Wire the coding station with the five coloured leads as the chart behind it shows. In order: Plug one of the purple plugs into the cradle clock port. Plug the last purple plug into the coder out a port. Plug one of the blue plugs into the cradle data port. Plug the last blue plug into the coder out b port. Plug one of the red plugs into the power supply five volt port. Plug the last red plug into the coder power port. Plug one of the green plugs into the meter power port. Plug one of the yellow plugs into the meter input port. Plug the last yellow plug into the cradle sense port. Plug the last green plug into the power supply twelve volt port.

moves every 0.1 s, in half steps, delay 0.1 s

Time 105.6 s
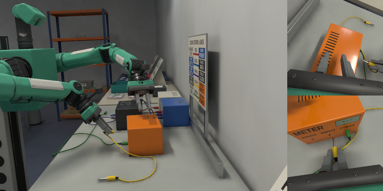C511 R466587511565576501503499400012e373523440 L500569521516577438403500475030e453512639

R504512511502494501500
hold
R497498501
hold
hold
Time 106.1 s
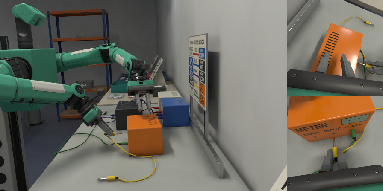C511 R467589512564577505507500400012e374523440 L500569520516577438403500475030e453512639

R503504503498498499500 L499506502
R506510502 L499516502
R510516502500498500500 L499524502500498500500
R513520501 L499526502
R512516503 L497524501
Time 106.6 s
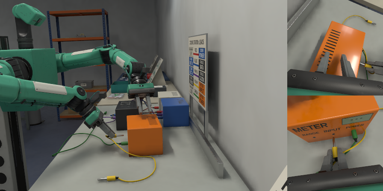C511 R469592512564577505509500400012e376523441 L501573520516577438403500474030e453513639

R508510501 L497522503
R508502501 L497518503
R512500503 L497516503
R514498504 L495520502
R514500502 L493526501
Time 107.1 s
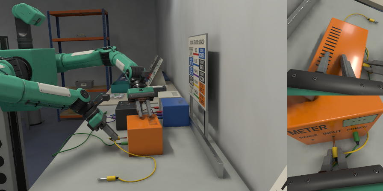C511 R472594513564576505509500400012e380523442 L501576520517576437403500474030e453516638

hold
R506498502
hold
hold
R503496503
R510496502
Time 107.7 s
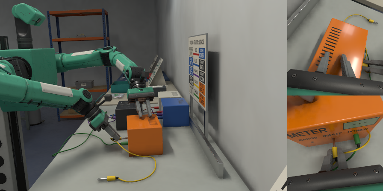C511 R473595513564577505508500400012e382523442 L501576520517575436403500474030e453516639

R516496503
R522496505
R524496504
R524496504
R524496504
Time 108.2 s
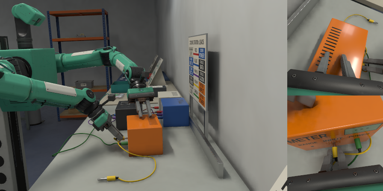C511 R477595513564577505508499400012e385522443 L501576520517575436403500474030e453516639

R524496504
R521496502
hold
R512496503
hold
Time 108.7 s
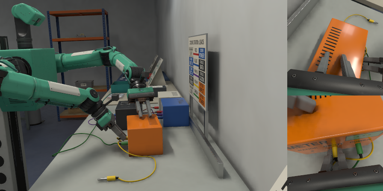C511 R480595513563577505509500400012e388522444 L501576520518575436403501474030e453517639

hold
R506496501
R500496500502500496517
hold
R498500499
hold
R496498498 L494522504
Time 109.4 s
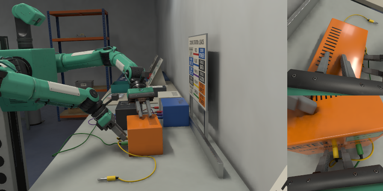C511 R480594513564577506509500400029e387522444 L501576520517575436403500474030e453516639

R486480498 L495498507502500501500
R476460494500504500500 L494472513500500500500
R474440480500522500500 L489452535
R476428465500542500500 L485444559500502500500
R488432453500558500500e506480502 L478462584502504501500
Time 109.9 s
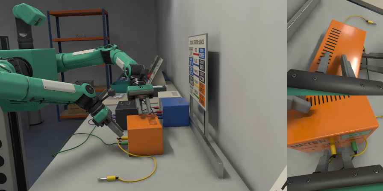C511 R476588510564577502502501400029e381522442 L500572523518575436403500474030e454512643

R502440444500564500500e523474508 L478478601502504501500
R510448441500568500500 L476488610502506501500
R508452440499568502500 L474488611502506501500
R505456443499570502500 L473488608502506501500e490486603
R504462445500570500500 L473490608502506501500e485488598
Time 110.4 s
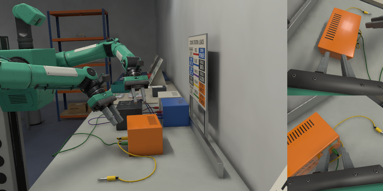C511 R476573496556577469449502414029e385517444 L495566548515576436403500477030e454504669

R505470443500570500500 L475492603502506501500
R504478441500570500500 L479496593502506501500
R504486441500570500500e543482521 L482506575
R503494443499568502500 L486516557502504501500
R503496443499568502500 L490518537
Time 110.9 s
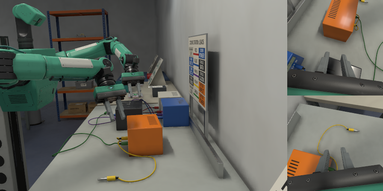C511 R477566481527578443409503460029e395513448 L489565572512576437402500482030e449502692

R503498443500568500500 L493516521
R504500445500568500500 L496510509
R503504449500568500500
R501510452500568500500e538494523
R502516455500568500500e542484529
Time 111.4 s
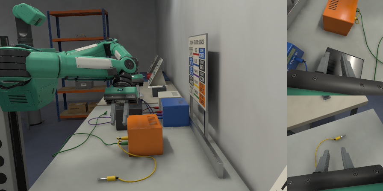C511 R479567466489578439402502520029e405513453 L488568577511577437402500483030e448504697

R503522458500568500500
R504530460500566500500
R504540460500566500500
R504546460501566498500
R503548462501566498500
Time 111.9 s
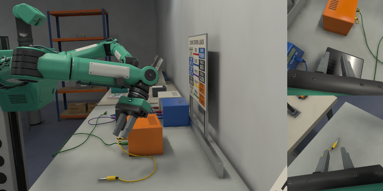C511 R480574454455579457432501573029e414514459 L488568577511577437402500483030e448504697

R504550465500562500500
R501554472500554500500
R499554482501544498500
R495546491501526498500
R493536495498510499500
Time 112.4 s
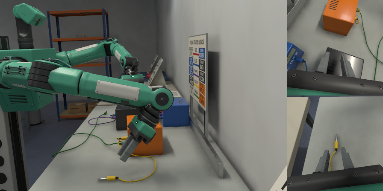C511 R482588446440579487478500597029e423525465 L488569577511577437402500483030e448504697

R494520499498502499500
hold
hold
hold
R493500501500502500500
R484506502500504500500
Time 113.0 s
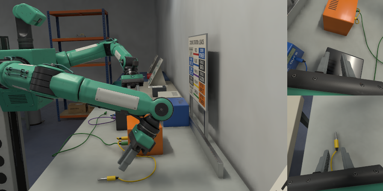C511 R481594445440579489483500598029e423528466 L488568577511577437402500483030e448504697

R472514503499508502500
R465520505499512502500
R469524502499510502500
R478524501500506500500
R487520501
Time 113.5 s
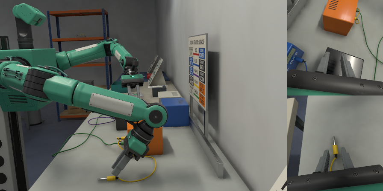C511 R475599445439579493490500599029e419530462 L488568577511577437402500483030e448504697

R491514500
R496510500
R496508500
hold
hold
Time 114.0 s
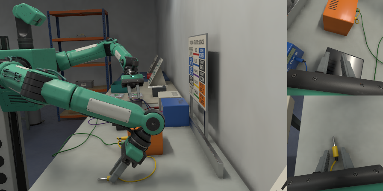C511 R473603445439579494491500600029e418531461 L488568577511577437402500483030e448504697

R497498503500500500470
hold
hold
hold
hold
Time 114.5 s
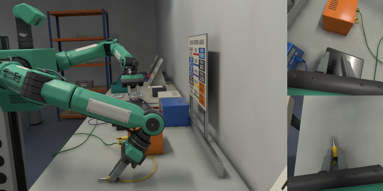C511 R473603445439579494491500600012e418531461 L488568577511577437402500483030e448504697

hold
R498476506500498500500
R494452513500494500500
R490434533500480500500e484450487 Le502504496
R482430556500464500500e480436487
R478434576500454500500
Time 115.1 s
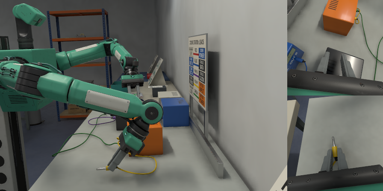C511 R472594449440579488480500598012e415526459 L488569577511577437402500483030e448504697

R475444583500450500500
R477452584502446501500
R479454583501444503500e497458503
R480456581499444502500e503456508
R482458582500444500500e503464508
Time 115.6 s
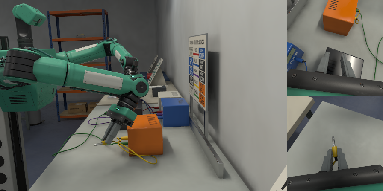C511 R467581470452579461438501578012e410514456 L488568577511577437401500483030e448504697

R480468581502442501500e507476509 L497500503
R483474580501442503500
R485484581500440500500
R484492582500440500500
R483496584500440500500
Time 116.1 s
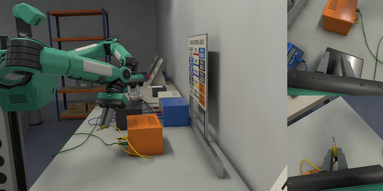C511 R463575490479578442406501535012e411507458 L488569577511577437401500483030e448503697

R486496583502442501500e526484525
R486498583502442501500e530482531
R485498585500440500500
R484498587500440500500
R486498588502440501500
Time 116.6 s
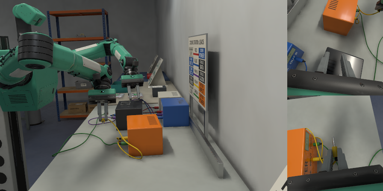C511 R459574512512578439402500482012e417503463 L488568577511577437402500483030e448503697

R484500587502442501500
R482500590500440500500e535486539
R482502592500440500500e537484545
R483506595500442500500e540486548
R482512597502442501500
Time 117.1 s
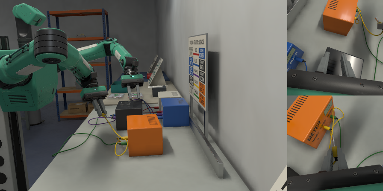C511 R455575535541578453425500434012e426500473 L488568578511577437402500483030e448503697

R479516598502442501500
R478518600502442501500e541506555
R478520601500444500500e545512561
R477522603500446500500e545526561
R477524603502450501500e542528564
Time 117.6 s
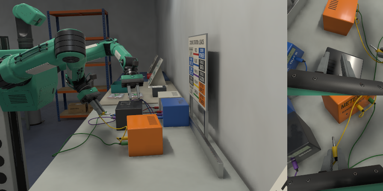C511 R450580561558578479467499406012e437500488 L488568578511577437402500483030e448503697

R482528590502456501500e534524556
R490530572502464501500e525522543
R500530546501476498500e517522525
R505528524501486498500e510520513
R505516509
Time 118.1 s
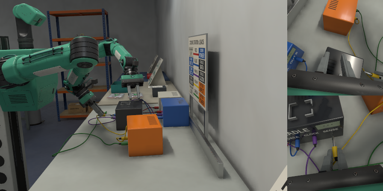C511 R448588580562578499499500400012e446507502 L488568578511577437402500483030e448503697

R501506503
hold
hold
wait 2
R499498497
hold
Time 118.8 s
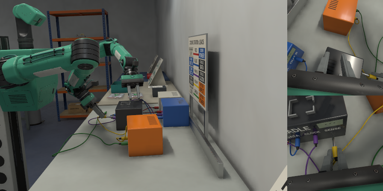C511 R448589581562578500500500400012e447508503 L488568578511577437402500483030e448503697

hold
hold
R503504499 L500508500
R507512499 L501520498
R511520500499500502500 L501528498
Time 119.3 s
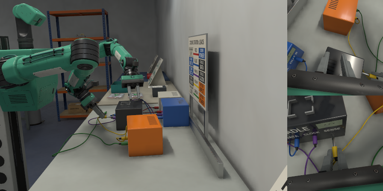C511 R449590580562578500500500400012e447508503 L488570578511577437402500483030e448504697

R511522500 L499530497
R509518500 L498526499
R507512499 L497522501
R509506500 L497518501
R513500501 L496518500
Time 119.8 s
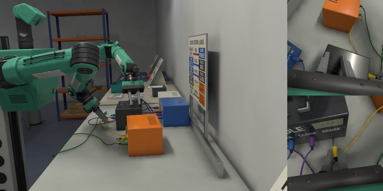C511 R452595580561579500500499400012e447512502 L488577577511577437401500483030e450507696

R515498500 L494522499
R513498499 L494528499
R509500500
Re500492500
hold
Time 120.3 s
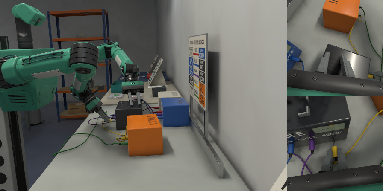C511 R455595580561579499500499400012e446512501 L488577577512575435402500482029e450509696

hold
hold
R507498499
R515498500
R522498501
R522498499
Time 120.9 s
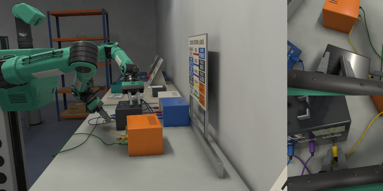C511 R456595580561579499500499400012e446511501 L488577577512575435402500482029e450509696

R524498500503500499500
R524498500
R526498500
R526498500
R520498500
